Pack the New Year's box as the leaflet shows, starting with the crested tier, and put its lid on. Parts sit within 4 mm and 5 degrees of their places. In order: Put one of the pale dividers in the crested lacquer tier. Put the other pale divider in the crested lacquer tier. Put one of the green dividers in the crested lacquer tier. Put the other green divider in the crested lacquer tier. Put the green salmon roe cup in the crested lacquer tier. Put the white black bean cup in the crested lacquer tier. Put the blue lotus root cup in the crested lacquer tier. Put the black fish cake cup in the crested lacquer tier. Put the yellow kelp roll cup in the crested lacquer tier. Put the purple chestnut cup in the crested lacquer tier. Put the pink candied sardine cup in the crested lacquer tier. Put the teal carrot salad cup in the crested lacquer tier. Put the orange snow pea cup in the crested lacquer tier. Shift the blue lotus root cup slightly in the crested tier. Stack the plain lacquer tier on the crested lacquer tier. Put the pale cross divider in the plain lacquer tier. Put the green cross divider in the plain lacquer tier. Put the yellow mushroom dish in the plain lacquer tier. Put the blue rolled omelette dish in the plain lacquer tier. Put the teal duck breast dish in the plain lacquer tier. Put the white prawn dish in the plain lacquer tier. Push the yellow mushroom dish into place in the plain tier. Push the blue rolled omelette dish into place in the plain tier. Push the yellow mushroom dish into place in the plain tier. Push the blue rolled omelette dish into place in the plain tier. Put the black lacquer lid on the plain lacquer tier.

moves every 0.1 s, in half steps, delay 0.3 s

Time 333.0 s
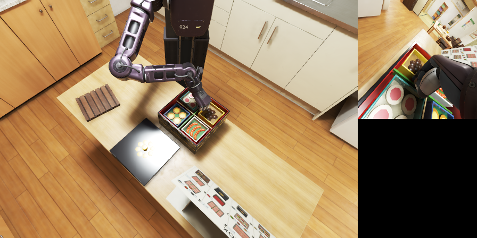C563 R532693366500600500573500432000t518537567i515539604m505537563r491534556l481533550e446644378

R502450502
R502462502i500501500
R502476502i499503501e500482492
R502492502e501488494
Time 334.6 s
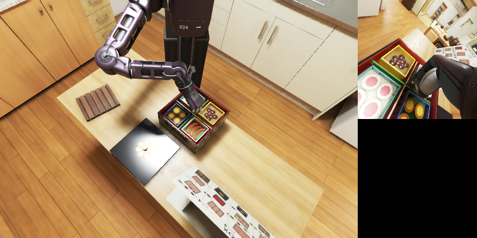C563 R519683354500600500573500432000t518537567i515538604m505537563r491534556l481533550e435634380

R479534480
R495536495
R500530502i499501500
R501522504
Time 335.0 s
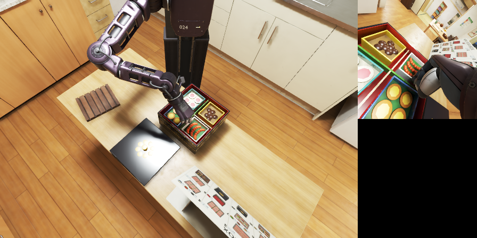C563 R510688345500600500573500432000t518537567i515539604m505537563r491534556l481533550e430633382

R497514507e496500503
R497506507
hold
Ri500503501
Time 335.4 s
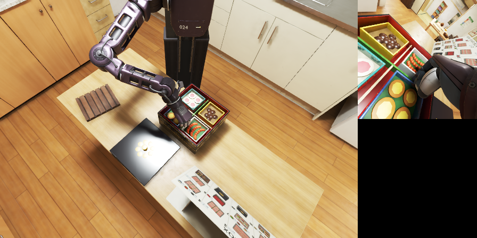C563 R510694345500600500573500432000t518537567i515540604m505537563r491534556l481533550e431636383

hold
hold
Ri499502501
hold
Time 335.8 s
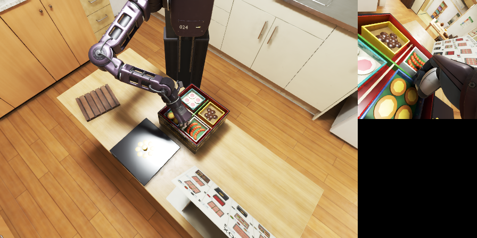C563 R510694346500600500573500432000t518537567i515541605m505537563r491534556l481533550e430635383

R500500502i499501500
R498500502i500498499
R499500504i500497499
hold
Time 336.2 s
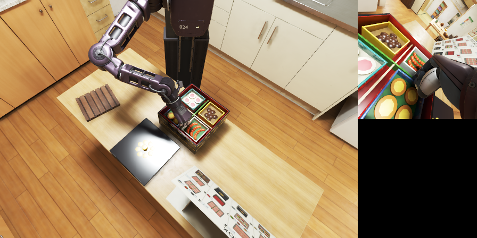C563 R509694346500600500573500432000t518537567i514542605m505537563r491534556l481533550e430635383

Ri501496499
hold
Ri500498499
hold
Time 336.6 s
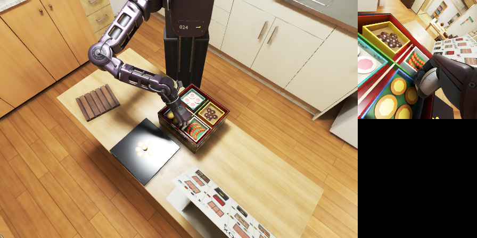C563 R509694346500600500573500432000t518537567i514540605m505537563r491534556l481533550e430635384

hold
hold
hold
R504494499
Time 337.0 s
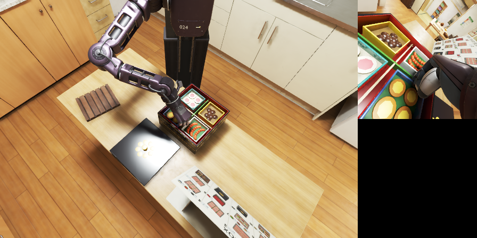C563 R509694346500600500573500432000t518537568i515537604m505537563r491534556l481533550e430635384

R505486497
R505472497
R504458499
R502452500
R502456502
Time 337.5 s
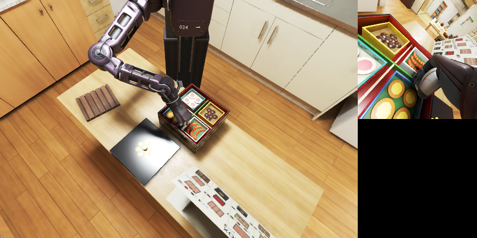C563 R510692346500600500573500432000t518537568i515537603m505537563r491534556l481533550e430634383

R504472501
hold
R502498502
hold
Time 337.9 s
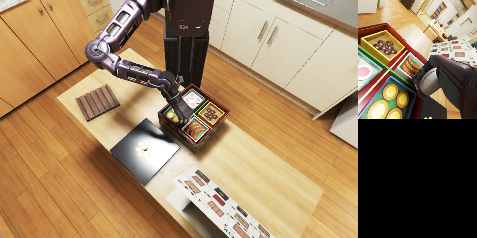C563 R510683345500600500573500432000t518537568i515537603m505537563r491534556l481533550e429630382

hold
Rt500501501i499504501
Rt500500512i498516504m499500509
Rt498486531i499533505m499512529
Rt496463535i502542501m499531539
Rt496454522i504534498m500549531l501500500
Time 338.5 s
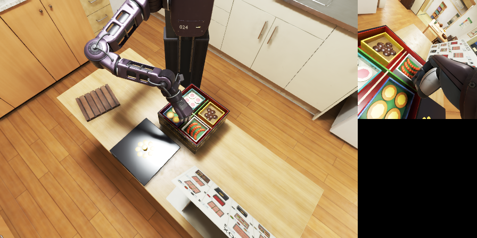C563 R510682345500600500573500432000t517537568i515538604m505537563r491534556l481533550e429630382

Rt497466507i503522497m501537514
Rt499483499i504514497m501524502
Rm501511500
hold
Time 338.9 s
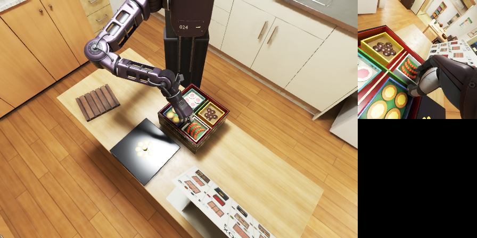C563 R510682345500600500573500432063t513500605i516578607m504573605r491534556l482533550e429630382

Rt500501500i501500500m500499500
R495490497t500511501i501488500m500488499
R486476493t500515501
R465478481t500514501i500490500m500488500
